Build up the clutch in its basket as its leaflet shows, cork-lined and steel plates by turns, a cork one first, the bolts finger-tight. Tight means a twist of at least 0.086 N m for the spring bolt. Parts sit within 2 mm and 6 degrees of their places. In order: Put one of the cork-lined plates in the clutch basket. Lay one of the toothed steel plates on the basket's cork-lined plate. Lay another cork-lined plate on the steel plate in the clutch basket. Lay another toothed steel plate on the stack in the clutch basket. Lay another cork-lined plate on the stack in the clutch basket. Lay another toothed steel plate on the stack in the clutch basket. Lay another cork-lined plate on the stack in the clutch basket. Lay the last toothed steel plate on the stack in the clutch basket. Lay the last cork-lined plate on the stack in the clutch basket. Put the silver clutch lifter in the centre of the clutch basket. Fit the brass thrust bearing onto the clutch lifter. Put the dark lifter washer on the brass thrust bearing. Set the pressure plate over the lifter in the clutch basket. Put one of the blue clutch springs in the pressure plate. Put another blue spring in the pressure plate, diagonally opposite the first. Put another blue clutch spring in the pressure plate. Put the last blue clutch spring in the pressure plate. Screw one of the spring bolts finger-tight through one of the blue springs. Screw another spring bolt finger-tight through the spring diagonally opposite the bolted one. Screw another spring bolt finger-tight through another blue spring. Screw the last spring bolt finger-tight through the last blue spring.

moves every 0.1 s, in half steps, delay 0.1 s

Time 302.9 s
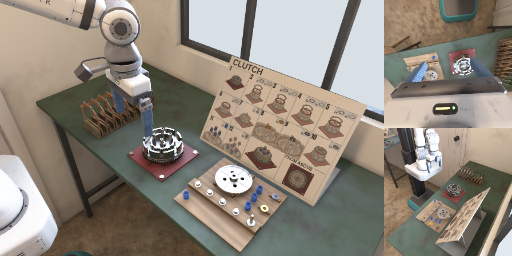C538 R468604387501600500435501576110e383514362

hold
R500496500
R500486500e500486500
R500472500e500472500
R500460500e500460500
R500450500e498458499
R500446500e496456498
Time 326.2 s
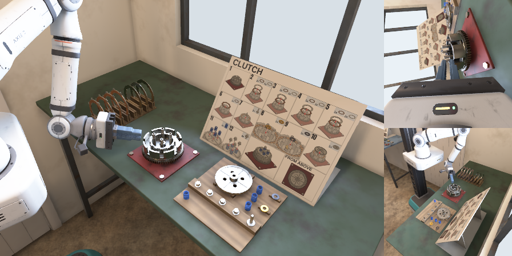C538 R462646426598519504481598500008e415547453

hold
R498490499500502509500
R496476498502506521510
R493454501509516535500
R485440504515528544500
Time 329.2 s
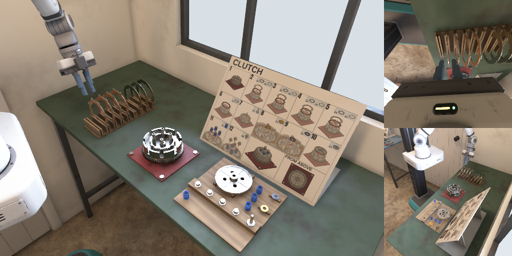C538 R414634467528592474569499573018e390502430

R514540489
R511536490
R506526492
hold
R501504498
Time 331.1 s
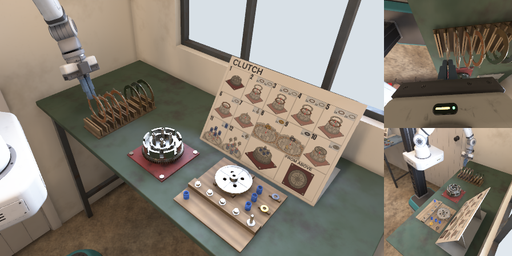C538 R417634464528593475568499573002e392502429

R565440439494490499500
R578456430487474501500
R575468435477458503500
R558484454466442502500
R539496471462432503500
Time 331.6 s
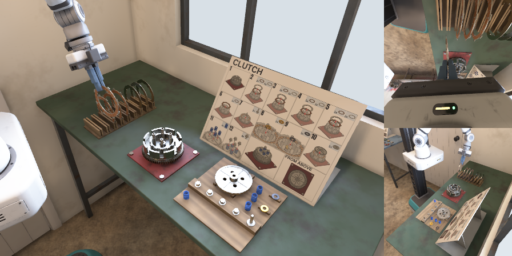C538 R432620451531591472555507583002e397492414

R525504483462428503500
R520504485462428503500
R520506485462430503500
R520506485461430504500
R521506483461430504500
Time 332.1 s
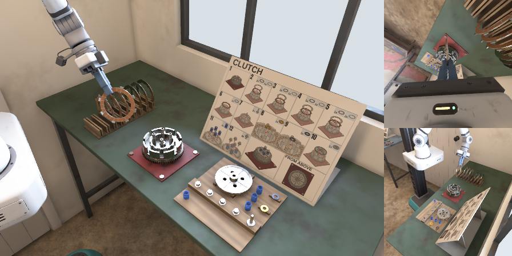C538 R440620445549581467499538592002e397494417

R520506480463428503500
R520504480463428503500
R522504479462430503500
R528506477461430500500
R536514472459430493500
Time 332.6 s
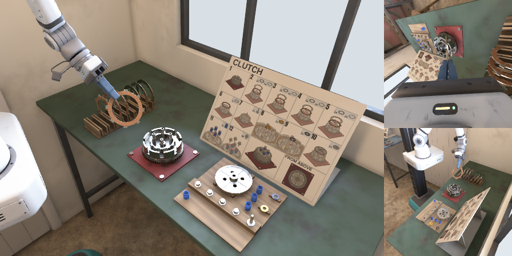C538 R445622440564573477448564557002e397494417

R554528463461438474500
R570544457466446454500
R574554461478460442500
R573556465490472439500
R560548470498482446500
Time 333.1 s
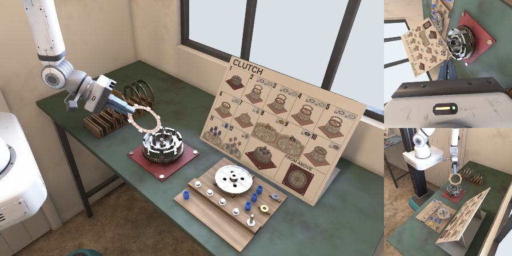C538 R459630431588547494453588505002e407509433

R545538478500488461500
R526522485500494476500
hold
R502500496500500496500
R500498500501500498500
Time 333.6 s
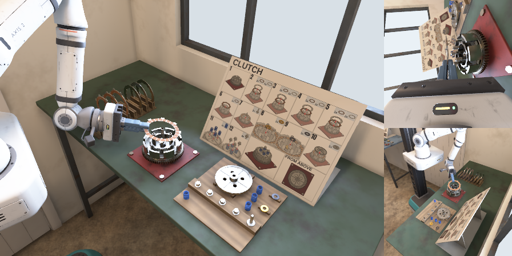C538 R469639426598520503480598500002e421537446

R500500500
hold
R500504500
R500510500
R500520500
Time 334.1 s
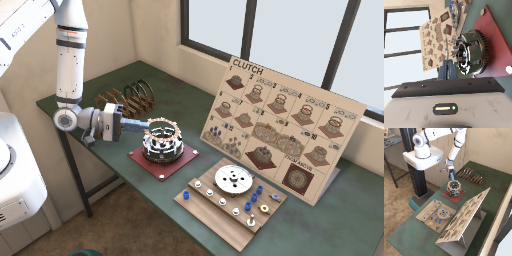C538 R469639426598519503481598500002e422538447

R499530502
R499534502
R500532500
R500524500
R500516500500500500510
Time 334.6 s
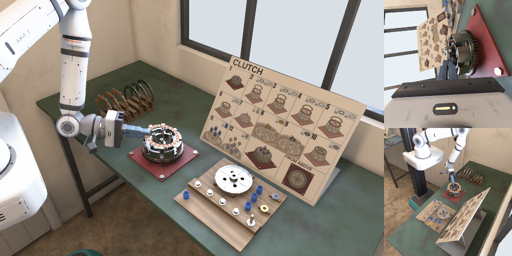C538 R469646426598519503481598500002e423546449

R500508500500500500507
hold
hold
hold
R496500500
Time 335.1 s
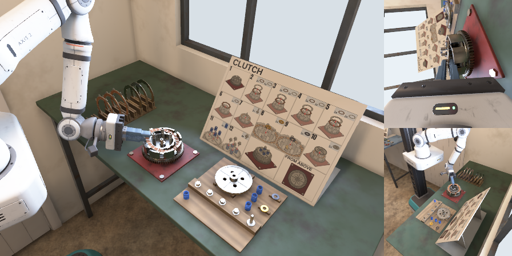C538 R469648426598518503482598500008e423548450

R489498500
R478494499
R468492499
R470490500
R476492500
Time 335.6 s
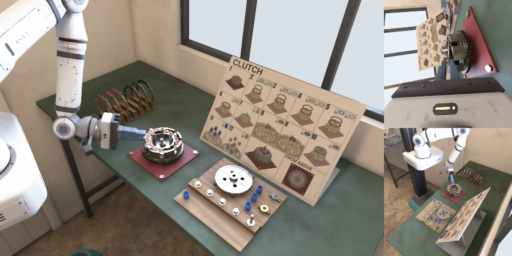C538 R465647426598519503481598500008e419548452

R486494498
R494498499
hold
hold
R500498500499500502500
R498488499500502511500
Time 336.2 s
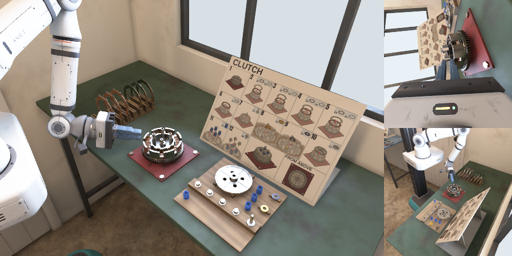C538 R462646426598519503481598500008e414547453

R498476499502506521510
R498458505509516535500
R494444513515526546500
R490442526523538546500
R486452542536550538500
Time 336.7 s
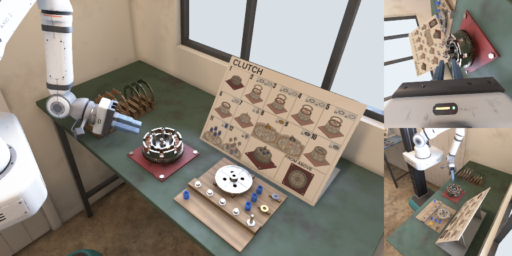C538 R462638428592540495461592508018e412523442

R484470561542558528500
R485482568543562517500
R485488568542566510500
R486490566540566509500
R483492567540566509500
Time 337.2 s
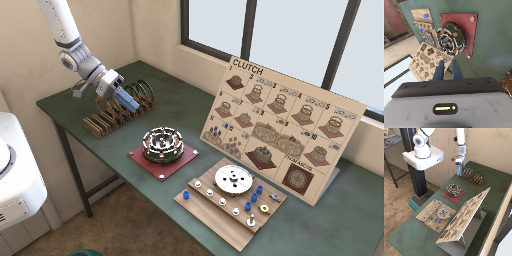C538 R458631440574563475456573553018e405505429

R483492567540564509500
R482492569541564507500
R484490570541566507500
R484490570541566507500
R485490572542564510500
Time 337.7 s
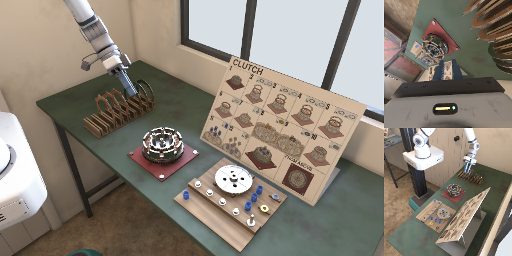C538 R454628459548580464500541591018e406505429

R482492575542564510500
R480494579542564508500
R473506584539562506500
R464524591536556507500
R460534581528544506500
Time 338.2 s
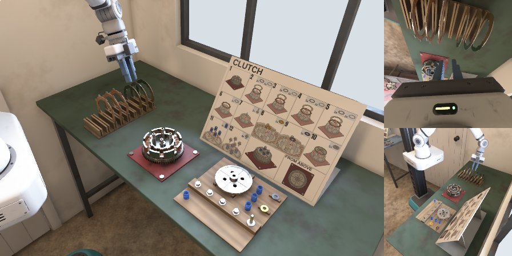C538 R450626477526593474546512588018e409507430

R467532560518528504500
R479520532510514502500
R490510513
hold
hold
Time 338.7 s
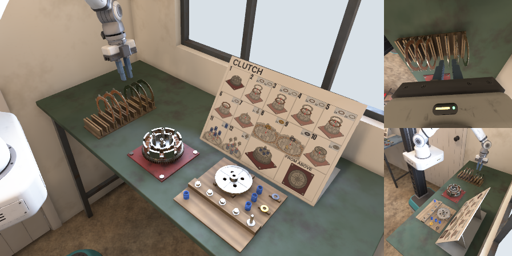C538 R442632492516598486569500573018e408513436

R501500498
R502508496
R504518495
R507532494
R508542493
R506540492
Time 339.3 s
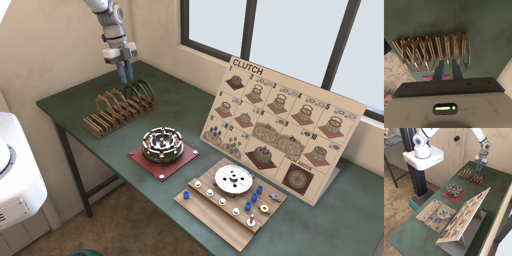C538 R443636491516598486569499573018e409514437

R505526494
R502512496
hold
hold
R500500500501500498482
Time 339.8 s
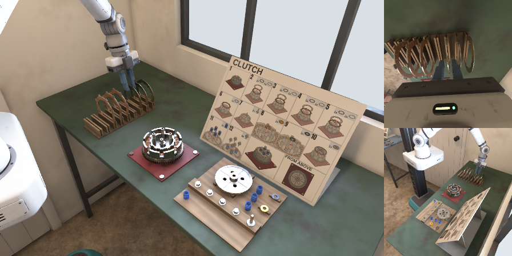C538 R444642490516598486569500573018e411517439

hold
hold
R500498500
hold
hold
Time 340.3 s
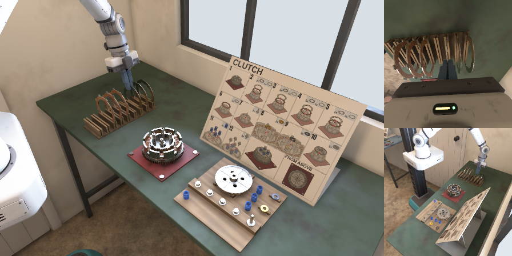C538 R444642490517598486568499573001e411517438

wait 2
R500482500
R500460500
R504434495
R512422488
R532426468497498501500
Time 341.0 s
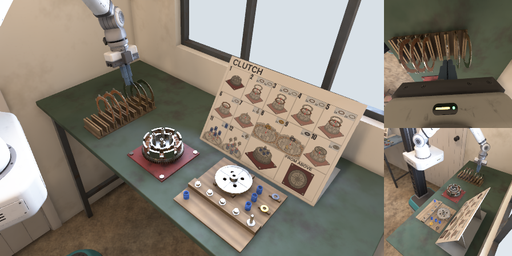C538 R444635490517598486568499573001e410513435

R552440447496494500500
R567454429489482500500
R565464424483466499500
R545476435475450497500
R525488450469438497500
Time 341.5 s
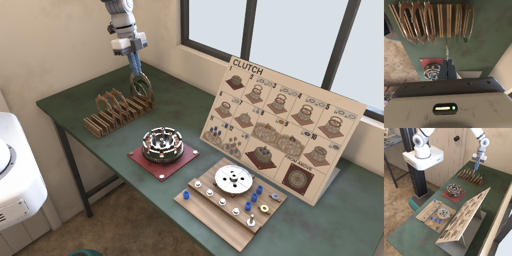C538 R457621476519597482559504581001e413504424

R508498462464432497500
R499504469464432497500
R497506468467432496500
R495504467467432496500
R496504465466432498500
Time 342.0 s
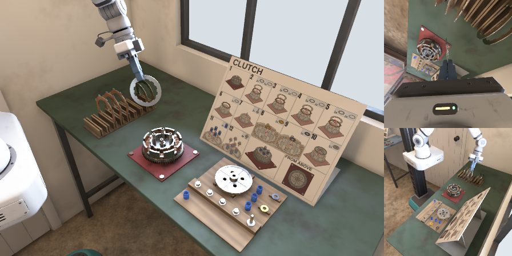C538 R460620466536589471507529595001e410502424

R496504465466432498500
R496504465466432498500
R495504463467432496500
R496504461467434496500
R499504458467434496500
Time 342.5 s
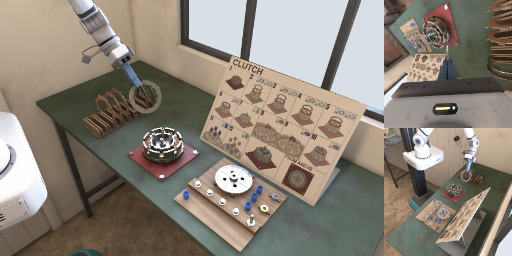C538 R459621458554580472460553574001e405499422

R502510451465434491500
R506518442464434482500
R518532429465442465500
R531544422473452448500
R536554424483466440500
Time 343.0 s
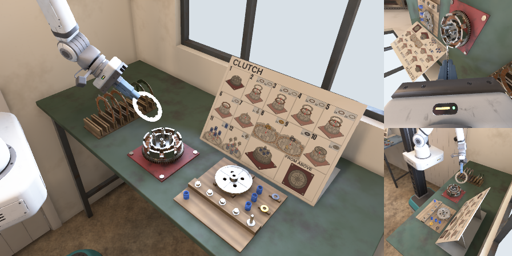C538 R460625443577563488440578518001e404500423

R537556431492476439500
R532548444496484450500
R522534460498488464500
R512518477501494478500
hold
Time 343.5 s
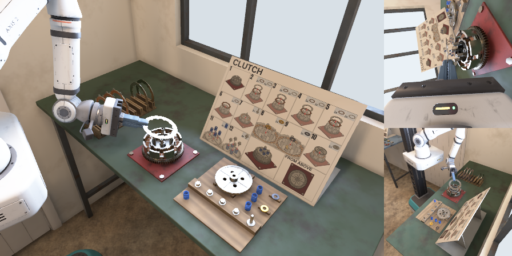C538 R468637428597525502475597501001e419533445

R501500498499500497500
hold
hold
R500504500
R500510500
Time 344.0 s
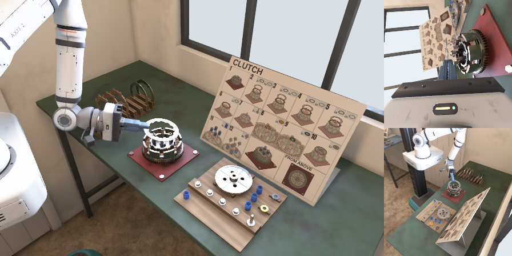C538 R469639426598519503481598500001e421537447

R500522500
R502532501
R500534500
R500532500
R500522500
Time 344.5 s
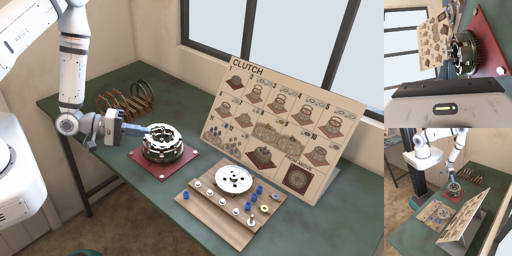C538 R469644427598519503481598500001e422544449

R500516500500500500510
R500508500500500500508
hold
hold
hold
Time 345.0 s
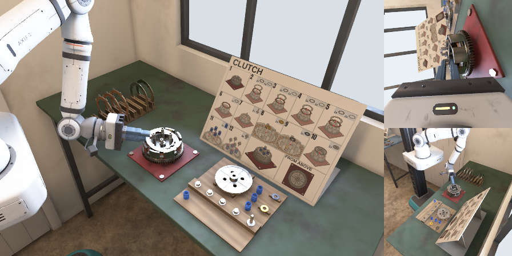C538 R469648427598519503481598500008e423548450

R496500500
R487498499
R477494498
R468490499
R469490501
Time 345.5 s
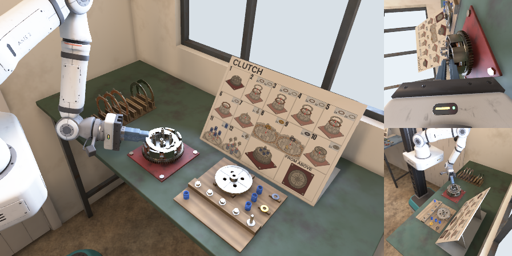C538 R467648426598519503481598500008e421548451

R476492500
R487496499
hold
hold
R498488499500502509500
